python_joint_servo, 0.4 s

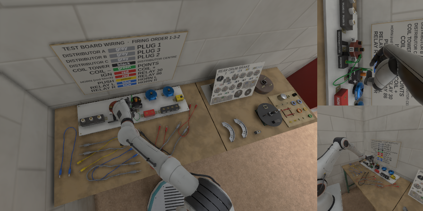R joints -41 46 84 -114 35 59, 763 422 139, 63 -41 -66, 63 77 12, 7, tips 25 46 154, 25 88 157, 9 61 105, -14 57 94, -31 56 84. Torso joints 539. Base. Camera 360 365 989, 43 -14 -89, -9 -99 11
arm.servo_j([-0.724, 0.806, 1.457, -1.987, 0.608, 1.023])
arm.gripper.move(0.007)
arm.move_thumb(0.025, 0.046, 0.154)
arm.move_index(0.025, 0.088, 0.157)
arm.move_middle(0.009, 0.061, 0.105)
arm.move_ring(-0.014, 0.057, 0.094)
arm.move_little(-0.031, 0.056, 0.084)
torso.move(0.539)
base.move(0.000, 0.000, 0.000)

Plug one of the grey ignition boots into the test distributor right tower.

arm.servo_j([-0.765, 0.856, 1.438, -1.944, 1.003, 1.166])
arm.move_thumb(0.025, 0.046, 0.155)
arm.move_index(0.025, 0.087, 0.157)
arm.move_ring(-0.014, 0.057, 0.093)
arm.move_little(-0.030, 0.056, 0.085)
